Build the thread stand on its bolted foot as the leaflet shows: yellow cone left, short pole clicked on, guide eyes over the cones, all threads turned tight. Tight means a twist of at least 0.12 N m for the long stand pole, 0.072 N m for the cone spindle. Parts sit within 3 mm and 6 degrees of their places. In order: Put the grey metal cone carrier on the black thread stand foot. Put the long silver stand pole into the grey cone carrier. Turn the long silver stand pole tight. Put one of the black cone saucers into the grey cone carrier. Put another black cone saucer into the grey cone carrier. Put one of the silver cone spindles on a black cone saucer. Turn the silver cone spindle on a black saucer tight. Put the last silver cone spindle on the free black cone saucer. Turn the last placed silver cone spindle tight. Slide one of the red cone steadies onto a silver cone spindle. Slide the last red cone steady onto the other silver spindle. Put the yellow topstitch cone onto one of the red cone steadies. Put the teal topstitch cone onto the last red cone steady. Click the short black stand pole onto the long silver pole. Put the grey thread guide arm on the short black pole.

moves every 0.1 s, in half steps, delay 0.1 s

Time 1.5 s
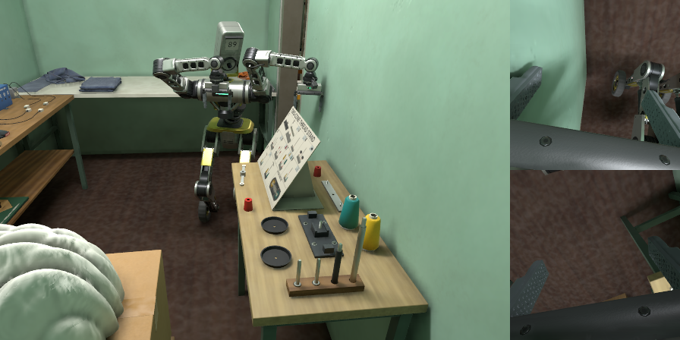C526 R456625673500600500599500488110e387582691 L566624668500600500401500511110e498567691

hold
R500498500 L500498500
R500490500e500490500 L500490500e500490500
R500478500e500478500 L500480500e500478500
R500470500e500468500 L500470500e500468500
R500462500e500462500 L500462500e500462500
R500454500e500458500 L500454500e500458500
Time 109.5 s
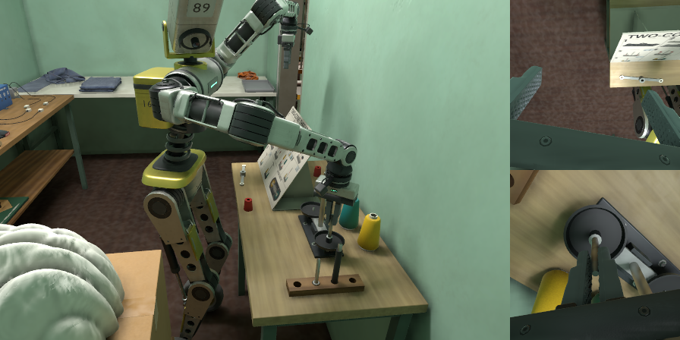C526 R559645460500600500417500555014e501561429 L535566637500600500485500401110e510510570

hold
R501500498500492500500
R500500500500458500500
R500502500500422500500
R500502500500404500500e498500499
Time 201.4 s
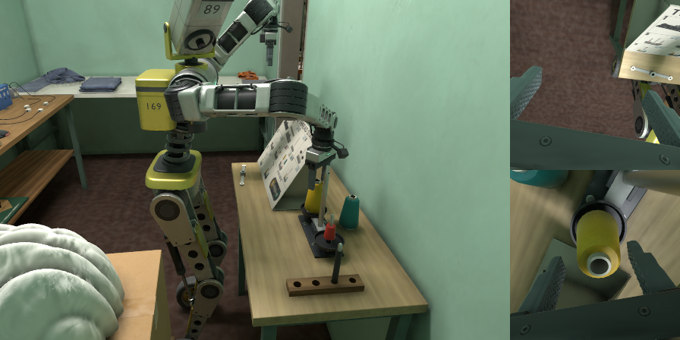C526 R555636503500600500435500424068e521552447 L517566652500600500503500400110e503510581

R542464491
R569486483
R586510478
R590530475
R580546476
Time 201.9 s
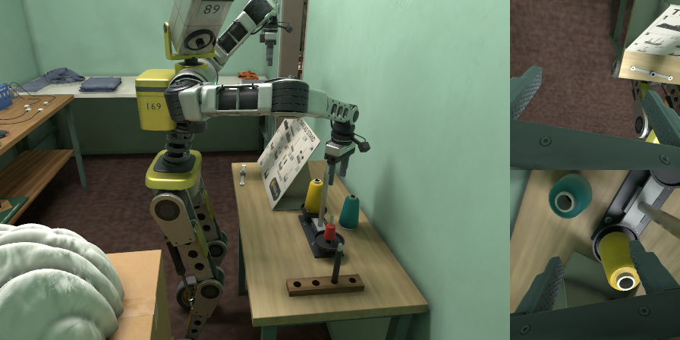C526 R571631499499600500435499424072e522552450 L517566652500600500503500400110e503510581

R561548480
R539536487
R520522494
hold
hold
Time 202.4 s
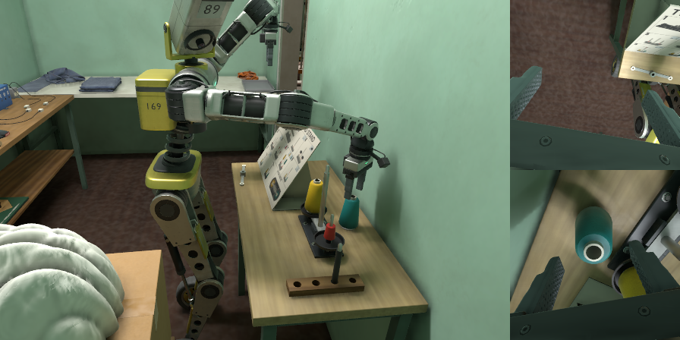C526 R583641495499600500435499424072e526562458 L517566652500600500503500400110e503510581

hold
hold
R502510501
R502522501
R500536500
R500546500
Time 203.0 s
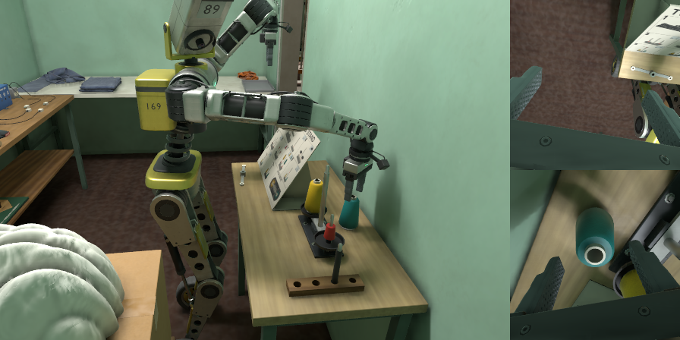C526 R583643495500600500435500424072e526564459 L517566652500600500503500400110e503510581

R500540500
R500526500
R500512500
R499504502
hold
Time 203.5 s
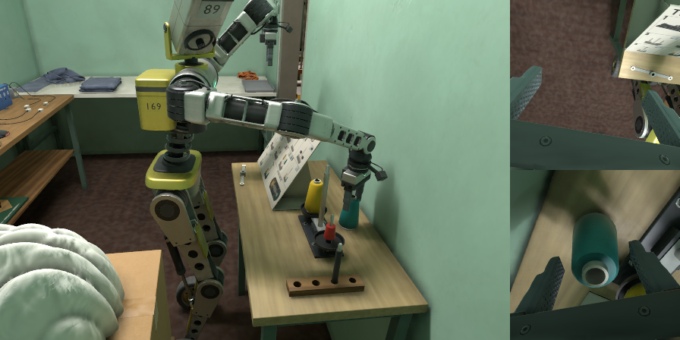C526 R583651495500600500435500424072e526569460 L517566652500600500503500400110e503510581

hold
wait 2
R500500500500500500460
R500500500500500500460
R500500500500500500460
R500500500500500500490
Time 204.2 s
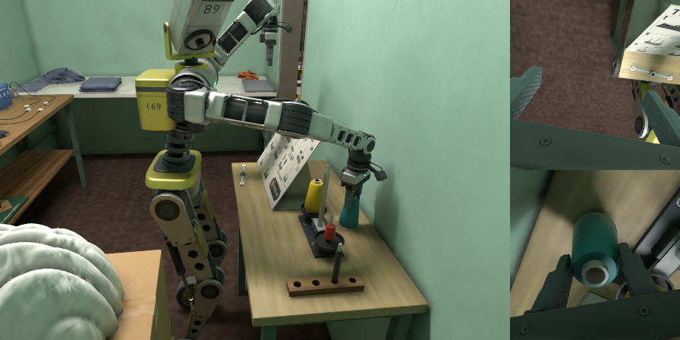C526 R583651495500600500435500424049e526569460 L517566652500600500503500400110e503510581

R500492500500500500490
R501478498500500500490e499478497
R497456491
R489430476
R483414460
R476410449
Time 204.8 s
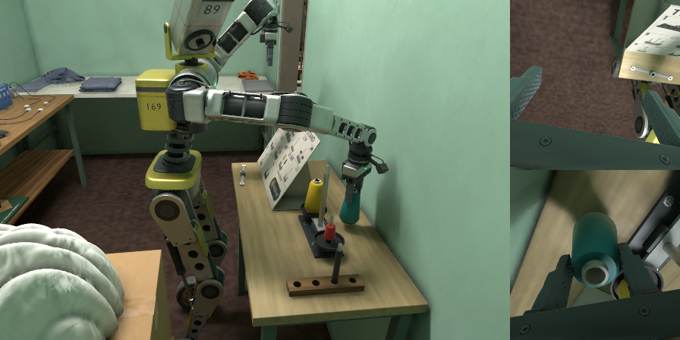C526 R582642493500600500435500424049e525562456 L517566652500600500503500400110e503511581

R471412443
R466416439
R459422435
R452430430
R445448431
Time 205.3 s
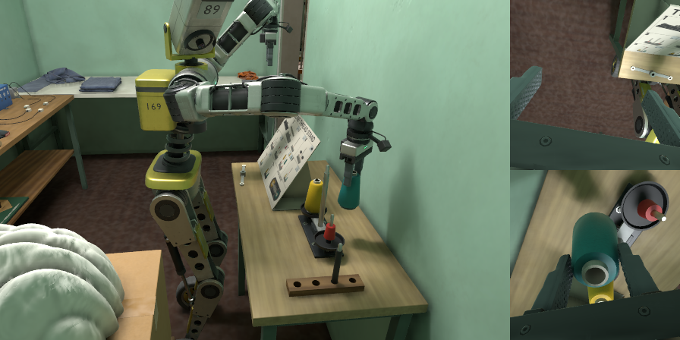C526 R574619477500600500435500424049e515548438 L517566652500600500503500400110e503510581

R440470432
R446490441
R462504459
R480508480
R493504493
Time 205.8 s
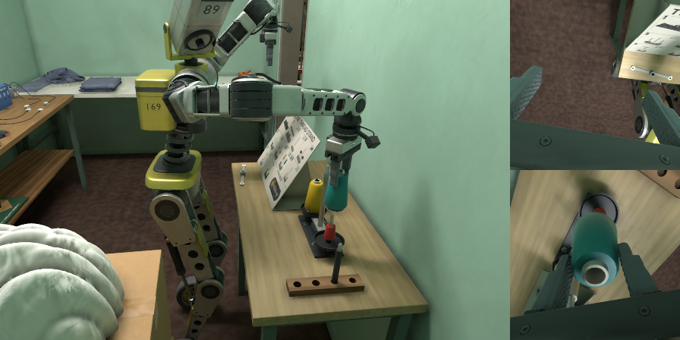C526 R560612461500600500435500424049e499547423 L517566652500600500503500400110e503510581

hold
hold
R503510499
R503522499
R501530498
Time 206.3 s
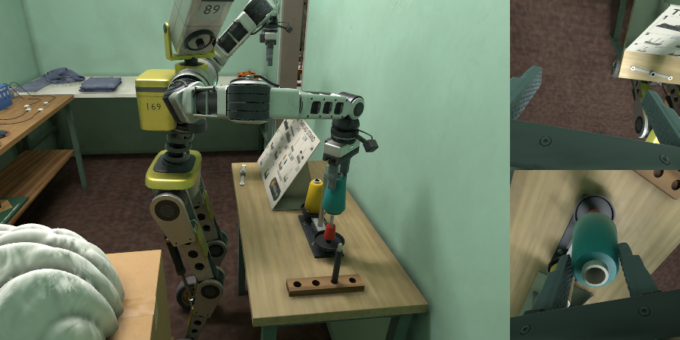C526 R559614460500600500435500424049e499547422 L517566652500600500503500400110e503510581

R500538500e504508501
R500550500e508510503
R500560500
R500566500
R500564500
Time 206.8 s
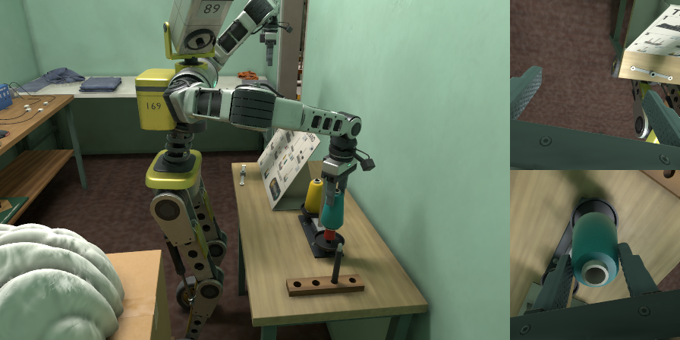C526 R559628460500600500435500424049e501551423 L517566652500600500503500400110e503510581

R499556502
R499544502
R500530500
R498518499
R498508499
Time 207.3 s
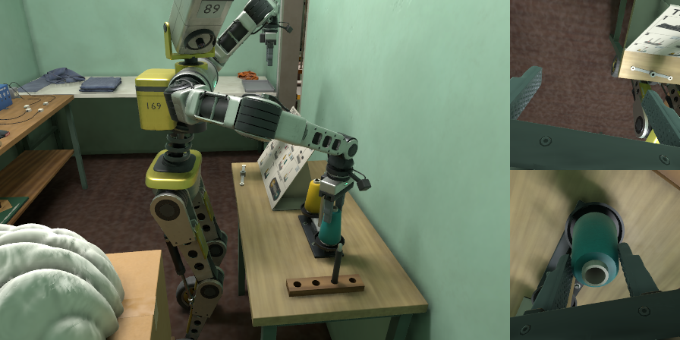C526 R559641460500600500435500424049e504556424 L517566652500600500503500400110e503510581

R500502500
hold
hold
R500502500500500500519
hold
hold
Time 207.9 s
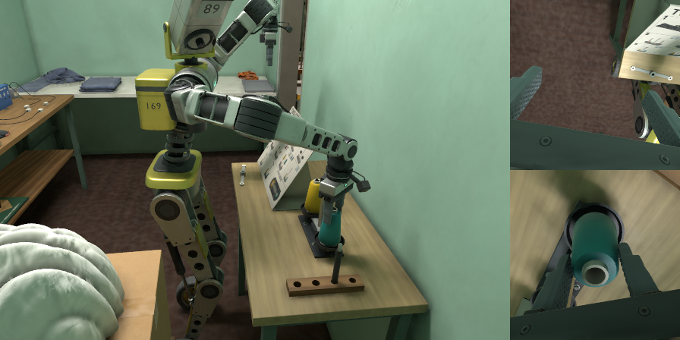C526 R559641460500600500435500424063e504557424 L517566652500600500503500400110e503510581

hold
R500492500
R500478500
R501460498
R501444496
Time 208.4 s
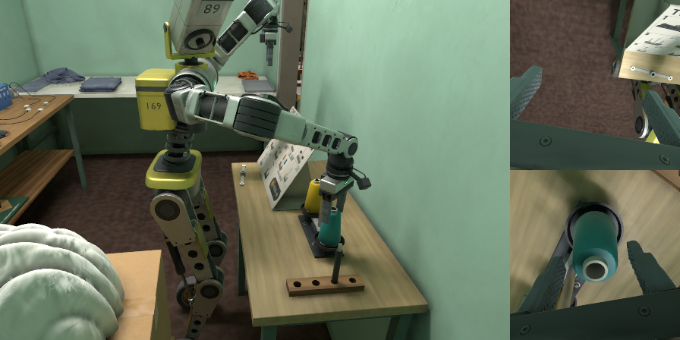C526 R559638460500600500435500424068e503556424 L517566652500600500503500400110e503510581

R501446477500500500470
R501458443e470484480
R499474413
R496490397
R492508395
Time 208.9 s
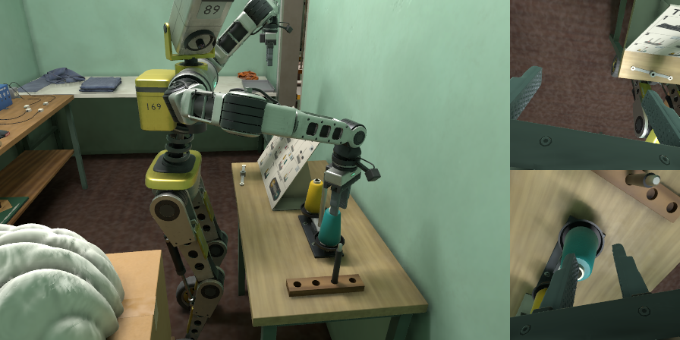C526 R559627446500600500435500424038e496553419 L517566652500600500503500400110e503511581

R491524401
R491530422
R494526451
R498518475
R499508490
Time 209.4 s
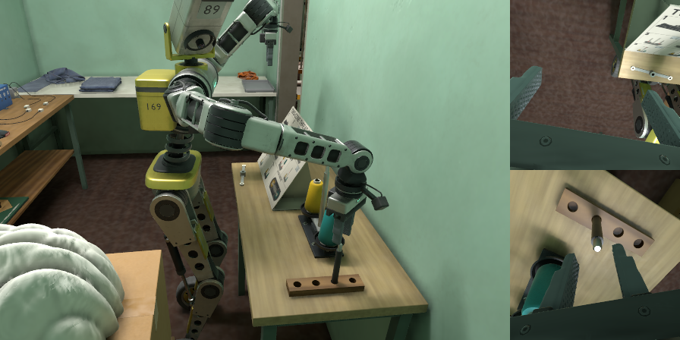C526 R557633425500600500435500424038e489557414 L517566652500600500503500400110e503510581

hold
hold
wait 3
R502500501
hold
hold
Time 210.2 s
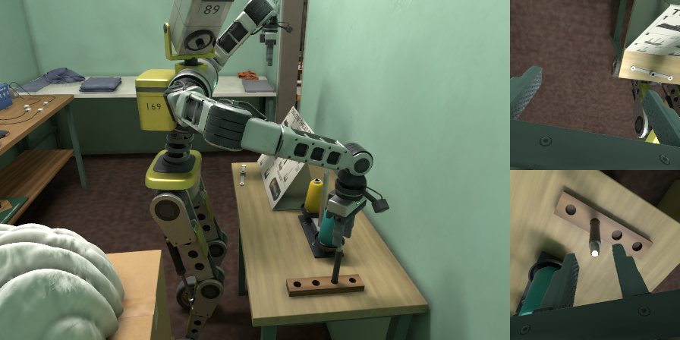C526 R557633424500600500435500424038e489558414 L517566652500600500503500400110e503511581

hold
R499514502
R499532502
R500554500
R500566500
R500558500
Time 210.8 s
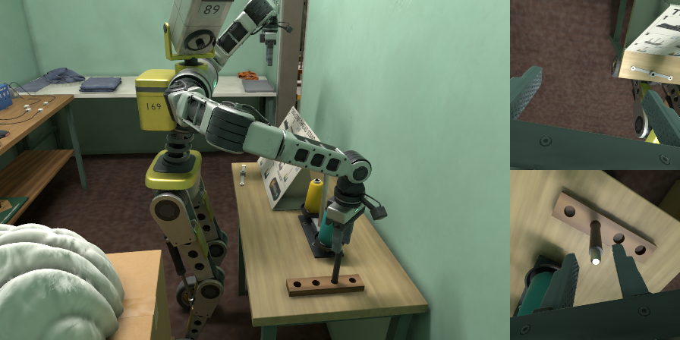C526 R557640424500600500435500424038e490560414 L517566652500600500503500400110e503511581

R500538500
R500516500
R500504500
R500500500
hold
hold
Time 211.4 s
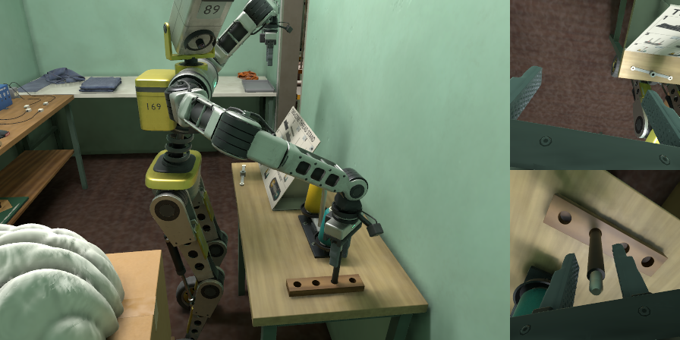C526 R557649424500600500435500424038e493563416 L517566652500600500503500400110e503511581

hold
R500500500500500500462
hold
hold
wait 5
R500492500
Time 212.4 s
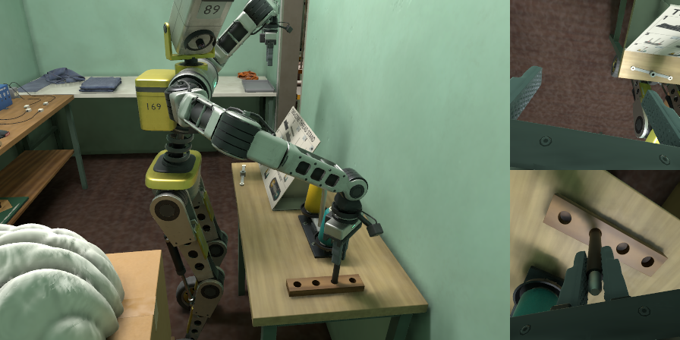C526 R557649424500600500435500424015e493563416 L517566652500600500503500400110e503511581

R500480500
R501456503
R501430510
R500414526502500501500
R498412544
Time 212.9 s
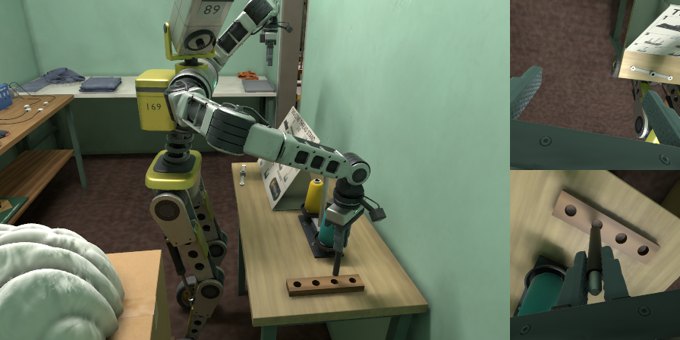C526 R557637426500600500435500424015e490560414 L517566652500600500503500400110e503511581

R499414557
R498416565
R497418570
R496420572
R495422573
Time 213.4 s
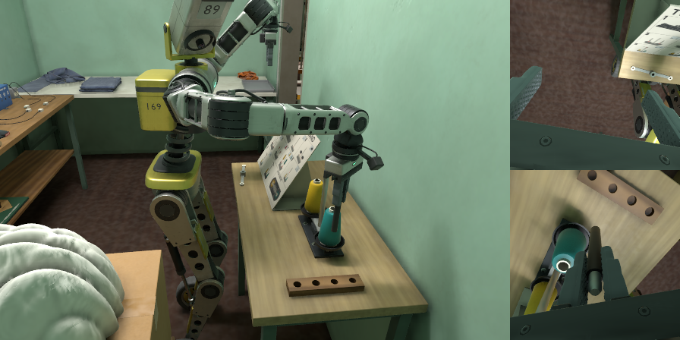C526 R556614443500600500435500424015e490553415 L517566652500600500503500400110e503511581

R495422573e520462520
R494424575e524460525
R494424575e525462528
R495428573e526460534
R496432572
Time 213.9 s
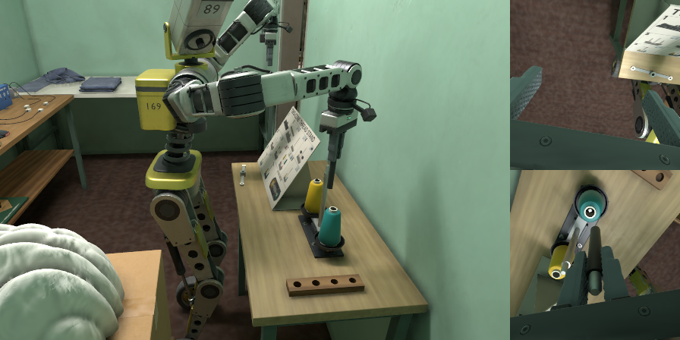C526 R555593463500600500435500424015e495543421 L517566652500600500503500400110e503510581

R497448560
R497468541
R497484522
R499494509
hold
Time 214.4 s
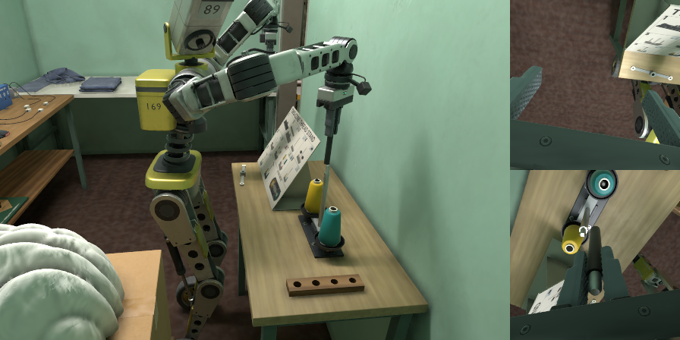C526 R554583475500600500435500424015e500536428 L517566652500600500503500400110e503510581

hold
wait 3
R499500497
hold
R500500500
hold
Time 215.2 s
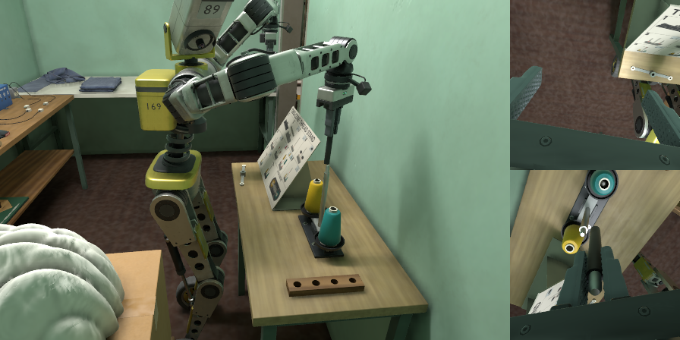C526 R554583475500600500435500424015e500536428 L517566652500600500503500400110e503510581

hold
R506504516
R514506530
R515512529
R508516520
R503520509
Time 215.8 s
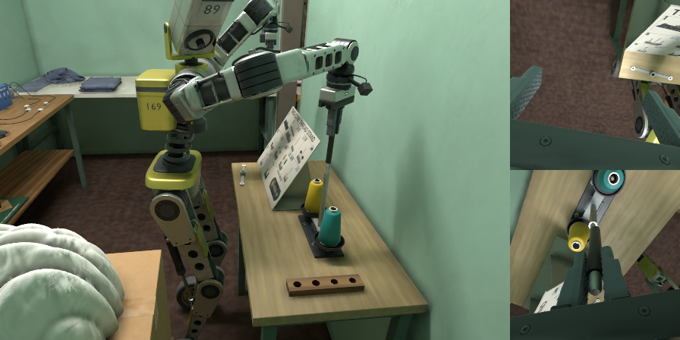C526 R556585480499600500435500424015e503536431 L517566652500600500503500400110e503510581

R501520503
R500522500
R498524499
R500524500
R500520500
